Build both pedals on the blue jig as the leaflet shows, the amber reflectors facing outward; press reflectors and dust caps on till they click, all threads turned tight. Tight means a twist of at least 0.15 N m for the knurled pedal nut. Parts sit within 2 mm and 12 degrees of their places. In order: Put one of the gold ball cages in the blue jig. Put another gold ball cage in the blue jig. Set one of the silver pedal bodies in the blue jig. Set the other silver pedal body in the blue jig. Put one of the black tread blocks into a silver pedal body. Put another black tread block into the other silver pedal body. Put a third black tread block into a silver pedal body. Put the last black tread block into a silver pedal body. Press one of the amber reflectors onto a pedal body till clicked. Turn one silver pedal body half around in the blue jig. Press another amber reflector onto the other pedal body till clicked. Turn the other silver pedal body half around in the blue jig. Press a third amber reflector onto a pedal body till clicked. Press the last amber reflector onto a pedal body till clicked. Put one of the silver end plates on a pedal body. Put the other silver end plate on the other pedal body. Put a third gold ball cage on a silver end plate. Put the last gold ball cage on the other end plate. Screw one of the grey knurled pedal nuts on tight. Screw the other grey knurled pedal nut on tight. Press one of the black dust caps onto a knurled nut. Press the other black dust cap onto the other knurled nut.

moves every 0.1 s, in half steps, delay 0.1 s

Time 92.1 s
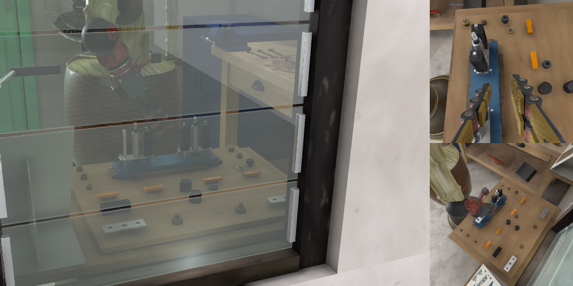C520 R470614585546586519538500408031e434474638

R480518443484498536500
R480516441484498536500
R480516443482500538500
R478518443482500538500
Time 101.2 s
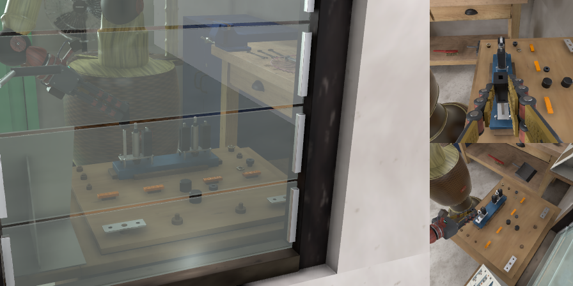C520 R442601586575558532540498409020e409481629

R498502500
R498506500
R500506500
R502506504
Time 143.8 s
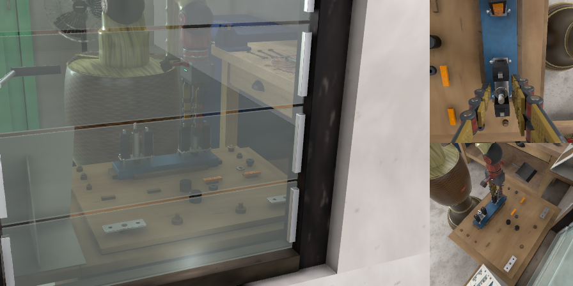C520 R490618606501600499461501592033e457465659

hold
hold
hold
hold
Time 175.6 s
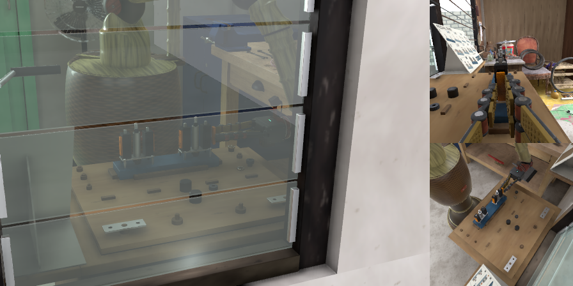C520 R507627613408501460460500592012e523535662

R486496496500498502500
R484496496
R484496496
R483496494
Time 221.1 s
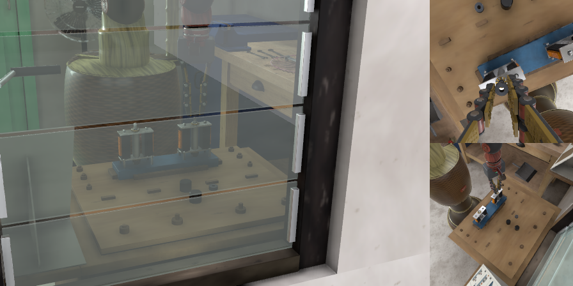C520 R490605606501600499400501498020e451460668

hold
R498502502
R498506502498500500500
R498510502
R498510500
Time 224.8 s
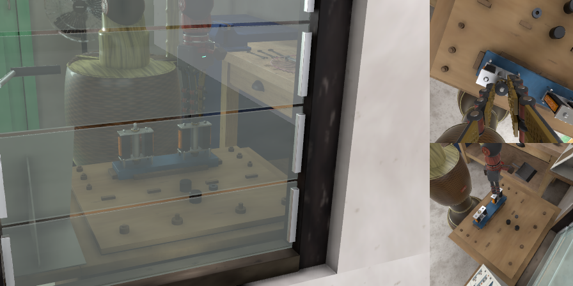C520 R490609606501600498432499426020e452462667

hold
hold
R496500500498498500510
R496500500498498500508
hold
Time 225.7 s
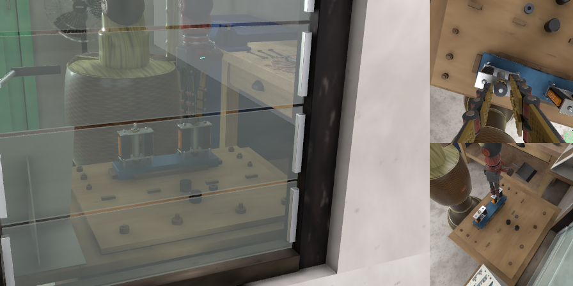C520 R490609605501600498428499430028e452462666

R498496502500452500500
R498496500500410502500
R498498500500388502500
R498496502500384502500
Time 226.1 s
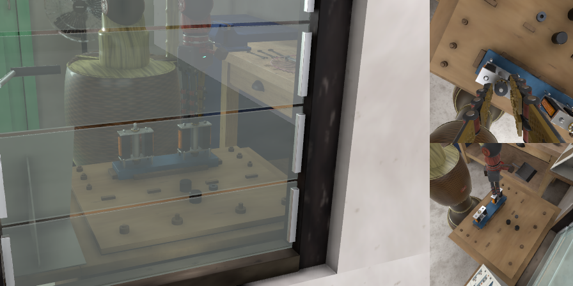C520 R490609606501600498454499411028e452462666

R496496502500382500500
R496496502500382500500
R496498500500382502500
R498498500498382502500
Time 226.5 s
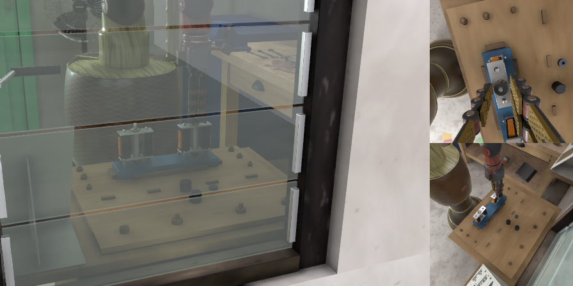C520 R490609606501600498534498406028e452462667

R498496500500382502500
R498496502500382502500
R498496502500382502500
R498498502500382500500
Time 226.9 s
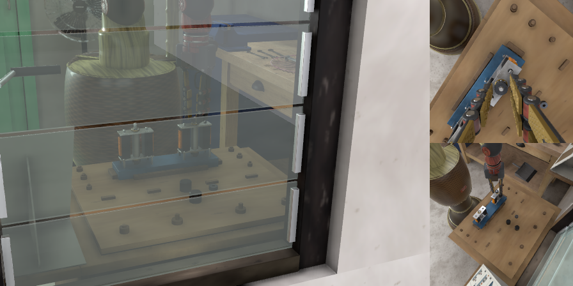C520 R490609605501600498592499462028e453462666

R498496502500382500500
R496496502500382502500
R496496500498382502500
R498498500500382502500
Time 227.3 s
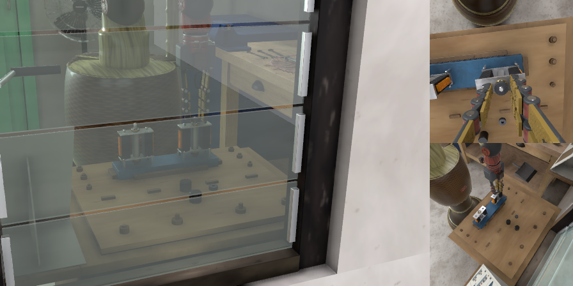C520 R490609606501600498591500543028e452462667

R498498502500382502500
R498496502500382502500
R498496502498382502500
R498496500500390502500
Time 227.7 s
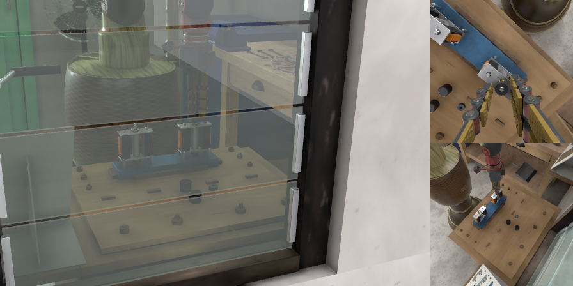C520 R490609606501600498529502596028e453462666

R498496502500428500500
R496496500500470500500
hold
R498498502500500500472
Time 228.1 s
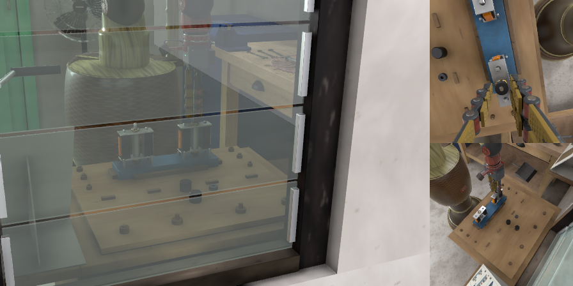C520 R490609606501600498477502597028e452462666

hold
hold
hold
hold
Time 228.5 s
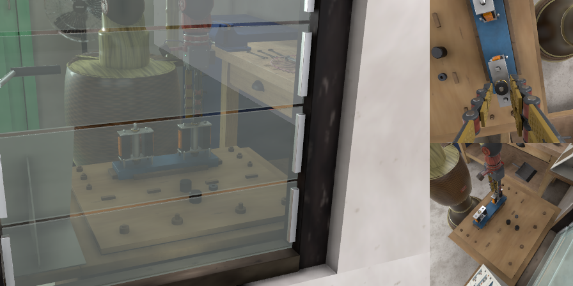C520 R490609606501600498477502597028e453462666

hold
hold
hold
R496496500500508500500
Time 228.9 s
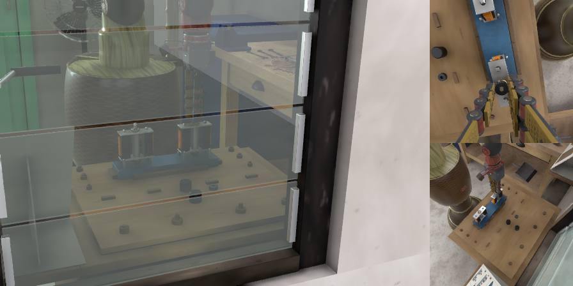C520 R490609606501600498477502597020e453462666

R496496500500546498500
R496496500500588498500
R496496500500614498500
R498496500500618498500
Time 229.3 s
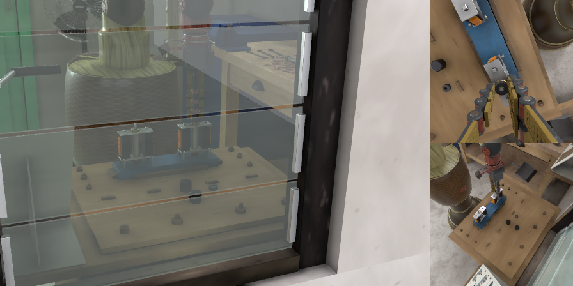C520 R490609606501600498507502600020e452462666

R498496502500618498500
R498496502500618498500
R498496500500618498500
R498496500500618496500
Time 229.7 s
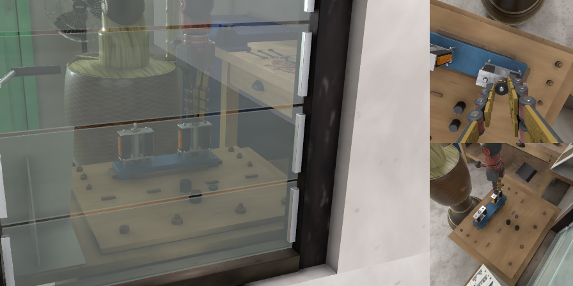C520 R490609606500600498579501562020e453462666

R498496500500618496500
R498496500500618496500
R498496500500618498500
R498496500498618498500
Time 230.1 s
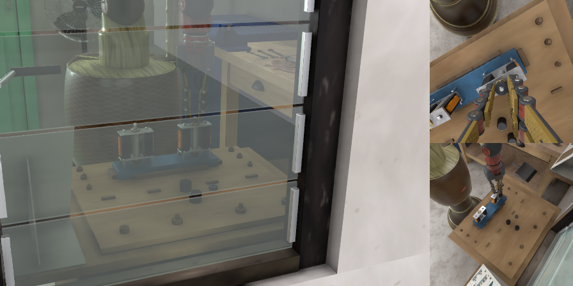C520 R490609606500600498599499484020e453462666

R498496500498618498500
R498496500498618496500
R498496500498618496500
R498496500498618496500
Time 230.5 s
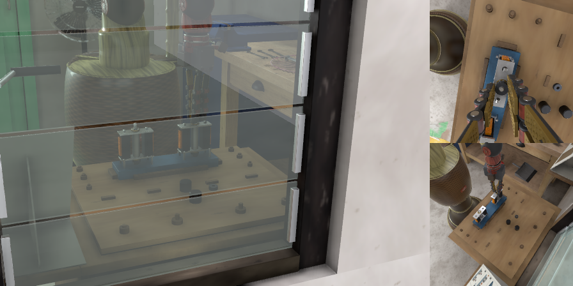C520 R490609606500600498554498416020e453462666

R498496500498618498500
R498496500500618498500
R498496498500618498500
R498496498498610498500
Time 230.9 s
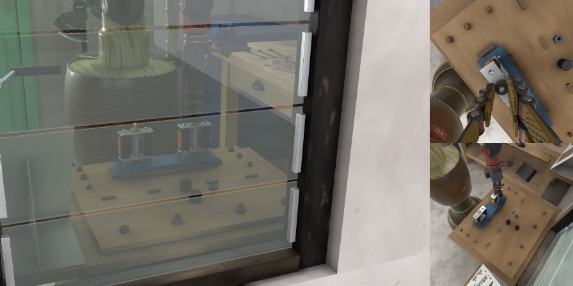C520 R490609606501600498475499403020e453462666

R498496500498572498500
Re498512504
hold
R498496498500500500500
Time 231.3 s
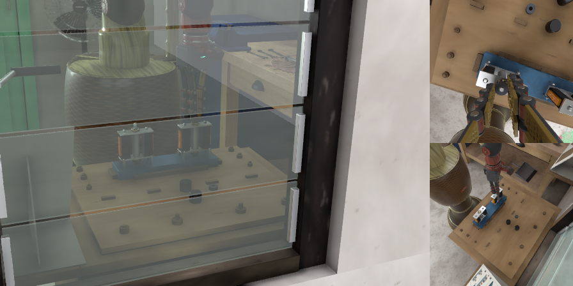C520 R490609606501600498429499429020e453462666

hold
hold
R496496500498498498510
R496496500498498500508
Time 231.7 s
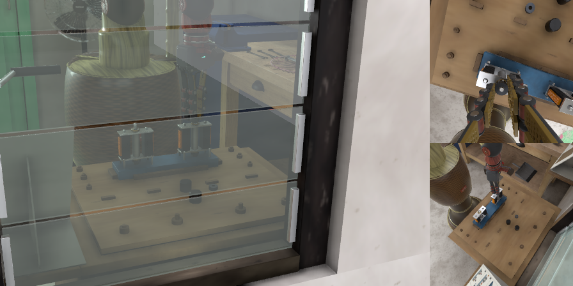C520 R490609606501600498429499430020e453462666

hold
R498496498500500500500
hold
hold
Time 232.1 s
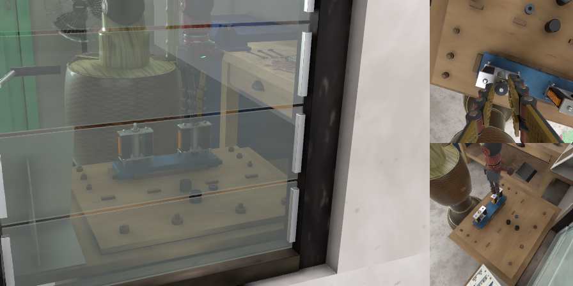C520 R490609605501600498429499430025e452462666

R496498504500492500500
R496498504498452500500
R498498504498410500500
R498496502500388502500
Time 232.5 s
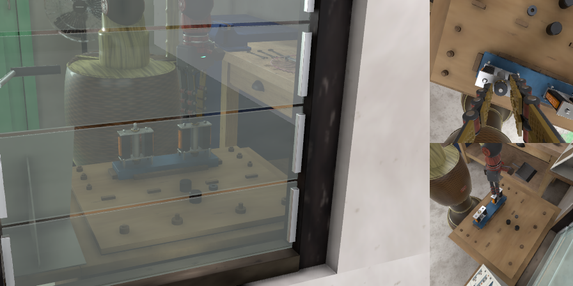C520 R490609605501600498438499421028e452462667

R498496500500382502500
R498496500500382502500
R496498502500382502500
R496496502500382502500
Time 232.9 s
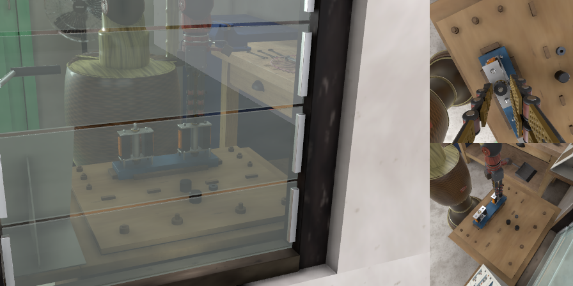C520 R490609605501600498514498401028e452462667

R498498502500382502500
R498498500500382502500
R498498500500382502500
R496496500500382500500
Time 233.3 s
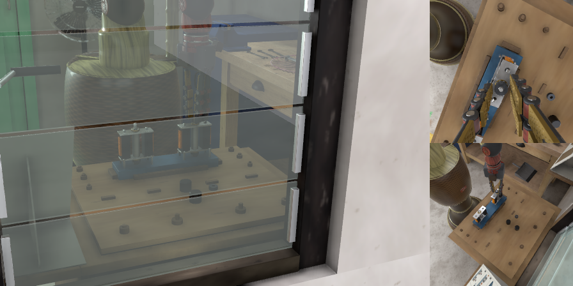C520 R490609606501600498583498444028e453462667

R496496502500382500500
R496496502500382502500
R498498502500382502500
R500498502500382502500
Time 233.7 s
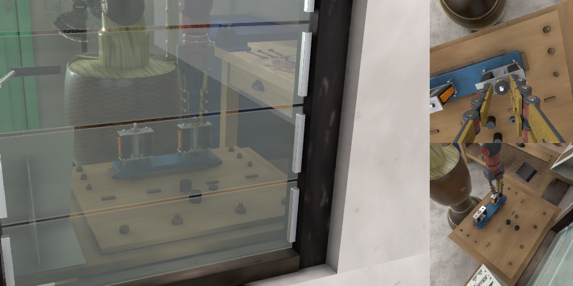C520 R490609606501600498597500524028e452462667

R498498500500382502500
R498496500498382502500
R496496502498382500500
R498496502500382502500
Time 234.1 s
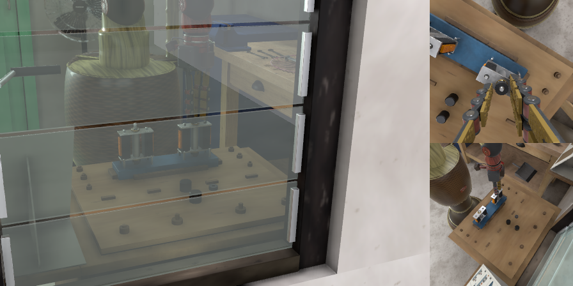C520 R490609605501600498548502588028e453462666

R496498502500382502500
R498498500500382502500
R498498500500382502500
R498496502500382502500
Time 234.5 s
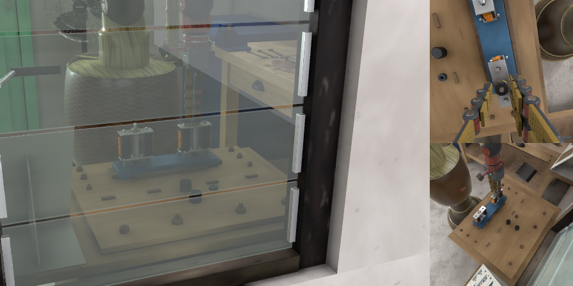C520 R490609606501600498467502594028e453462666

R498496502500382500500
R498496502498382500500
R498496500498382502500
R496498502500382502500
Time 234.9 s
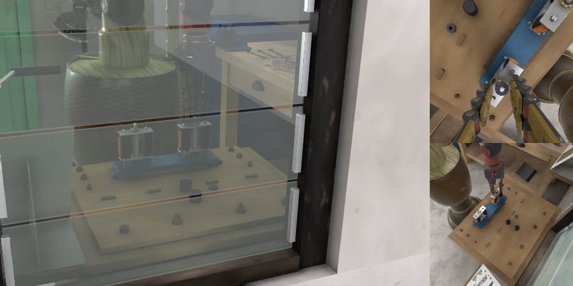C520 R490609605501600498408502539028e453462666

R496498502500390502500
R496498502500428500500
R498496502
R498496502500496500500
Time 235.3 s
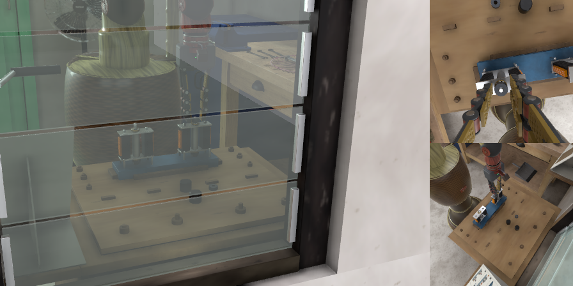C520 R490609606501600498405500469028e453462666

R498496500500500500472
hold
hold
hold
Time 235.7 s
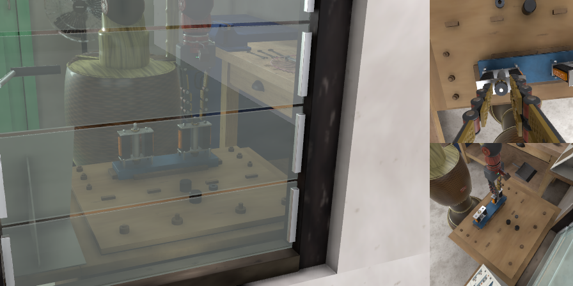C520 R490609605501600498406500467028e453462666

hold
hold
hold
hold
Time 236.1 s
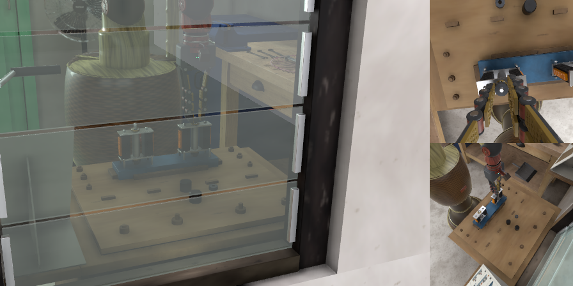C520 R490609605501600498406500467020e453462666

R496496502500508500500
R496496502500546500500
R496498502500588498500
R496498502500614498500
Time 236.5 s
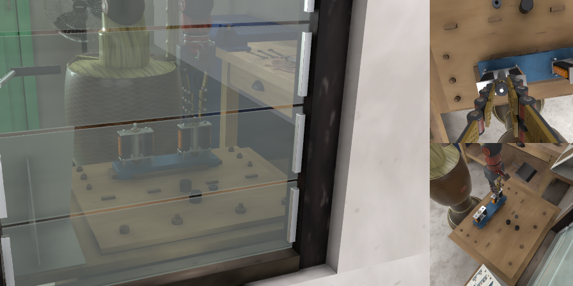C520 R490609605501600498402500478020e453462666

R496498502500618498500
R498496502500618498500
R498496502500618498500
R498496502500618498500
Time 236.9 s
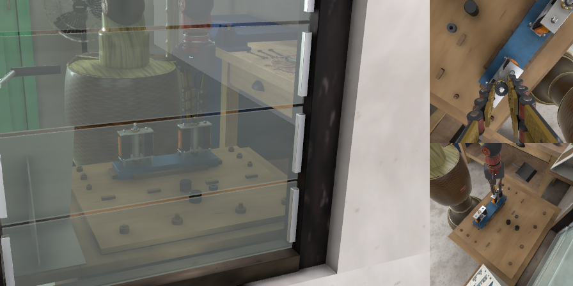C520 R490609605501600498417502556020e453462666

R498496502500618496500
R498496502500618496500
R498496502500618496500
R500496500500618498500
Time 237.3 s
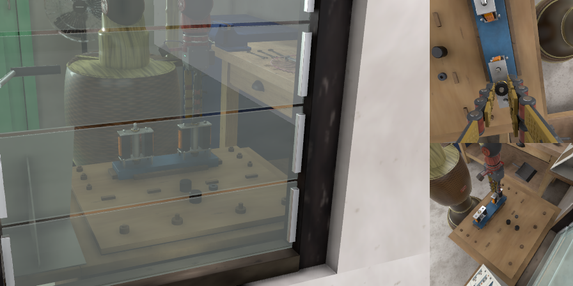C520 R490609606501600498485502599020e453462666

R500496500500618498500
R500496500500618498500
R500496500500618496500
R500496498500618496500
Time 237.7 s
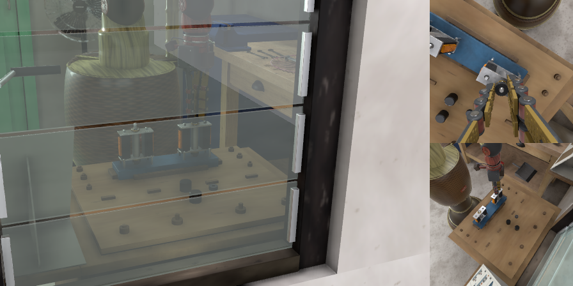C520 R490609606500600498563502577020e453462666

R498496498500618496500
R498496498498618496500
R498496498498618496500
R498496498498618496500
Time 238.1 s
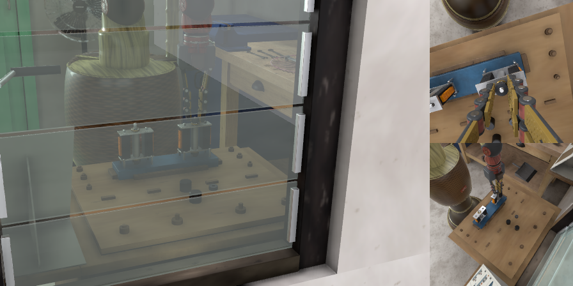C520 R490609606500600498600500505020e453462666

R498496498500620496500
R498496498498620498500
R498496498498618498500
R496496498498618498500
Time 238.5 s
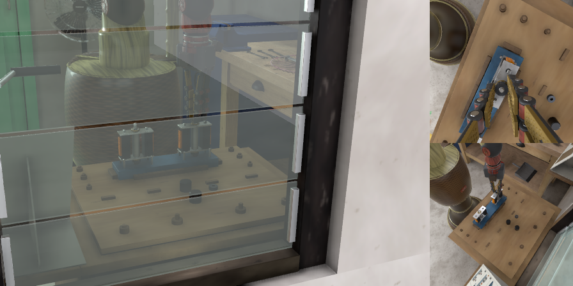C520 R490609606501600499571499429020e453462666

R496496498498618498500
R496496498498618498500
R496496500498618498500
R496496500498618498500
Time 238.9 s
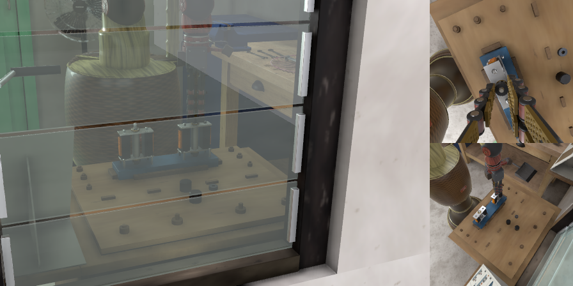C520 R490609606501600498496498400020e453462666

R496496500500610498500
R496496500500572498500
R496496500500530500500
hold
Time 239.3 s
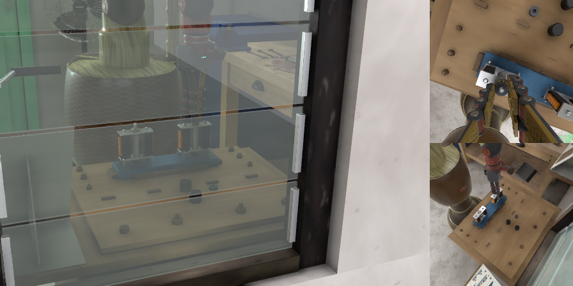C520 R490609606501600498431499427020e453462666

hold
R496496500500500500510
R496496500500500500508e495510506
hold
hold
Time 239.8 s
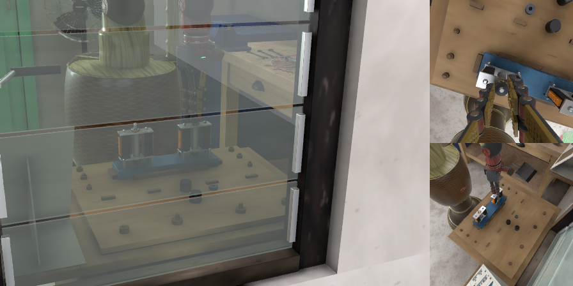C520 R490609606501600498429499430020e453462666

hold
hold
R498498502500492500500
R498498502500452500500
